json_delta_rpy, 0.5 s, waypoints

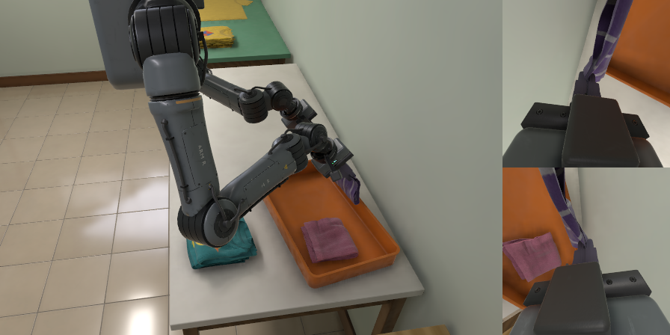R 493 -122 205, 65 9 -75, 75 11 66, 3. L 462 95 204, 65 9 -76, -75 -11 -66, 6. Base. Camera 65 -927 933, 14 76 -63, 98 -18 0

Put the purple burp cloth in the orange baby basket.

{"right": {"position": {"x": -1.2, "y": 1.3, "z": -0.5}, "rotation": {"roll": 0.0, "pitch": 0.1, "yaw": 0.0}}, "left": {"position": {"x": -1.2, "y": 1.3, "z": -0.2}, "grip": 0.05}, "base": {"forward": 18.4, "left": -14.3, "turn_left": 0.0}}
